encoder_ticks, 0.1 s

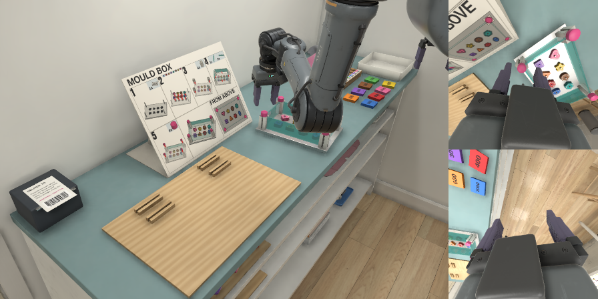R joints 36 -4 -7 67 3 -103 5, 618 -169 197, 0 0 -100, 0 -100 0, 94. L joints 0 4 12 101 32 -95 -23, 432 398 114, 13 5 -99, 35 -94 0, 49. Torso joints 651. Base. Camera -659 387 655, 82 11 -57, 14 -99 1
2456,1999,1969,2805,2080,881,2110,94,2052,2095,2184,3195,2409,970,1789,49,651,0,0,2048

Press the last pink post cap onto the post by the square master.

2456,1999,1968,2805,2080,881,2110,94,2098,2138,2146,3194,2416,910,1821,70,651,0,0,2048
